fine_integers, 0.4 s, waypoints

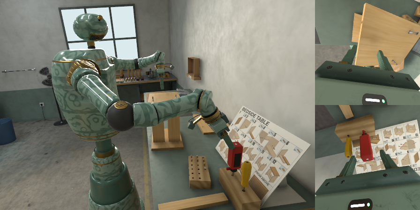R 589 -400 1063, 49 0 -87, -1 100 0, 70. L 407 186 1162, 1 -29 -96, -8 -95 29, 60. Base. Camera 284 -994 1443, 7 94 -32, 99 -9 -7
58912,-40048,106253,-70,26241,48,7016,40698,18624,116178,28451,-1176,363,6022,0,0,0

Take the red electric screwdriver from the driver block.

63596,-40336,98815,-70,26181,62,7016,40752,18640,116146,28450,-1175,357,6022,-13,-4,-2
